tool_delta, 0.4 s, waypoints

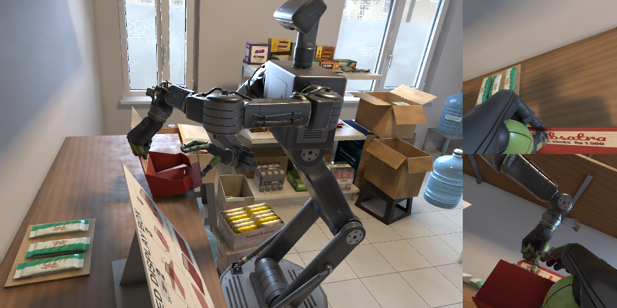R -96 510 1009, -77 37 -51, -39 -92 -7, 96, tips 15 -12 123, 21 105 124, 4 105 125, -12 105 122, -28 102 103. L -253 468 962, 4 99 16, 79 -13 59, 0, tips 12 -43 124, 17 -51 126, 6 -45 63, -10 -43 56, -22 -42 51. Base. Camera 597, 3 42 91, 100 -7 0

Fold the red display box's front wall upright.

R500510499485491496494t500503500i500501500m500500500r500500500l499501499 L491516503513507502500t510468483i507533482m500500500r500500500l501501501 B500500500
